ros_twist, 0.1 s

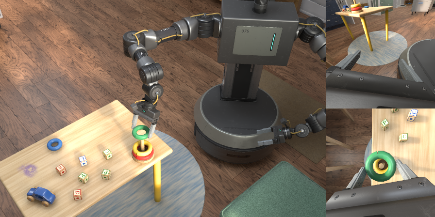R 586 -516 626, 35 -22 -91, -53 -85 0, 84. L 384 65 407, 1 -95 -33, -95 9 -31, 110. Camera 1736 -315 1896, -71 -6 -70, -9 100 0

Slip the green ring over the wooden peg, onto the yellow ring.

right_twist: {linear: {x: -0.005, y: 0.004, z: -0.105}, angular: {x: 0.00, y: 0.00, z: 0.00}}
right_gripper: {position: 0.073}
left_twist: {linear: {x: 0.000, y: 0.000, z: 0.000}, angular: {x: 0.00, y: 0.00, z: 0.00}}
left_gripper: {position: 0.110}
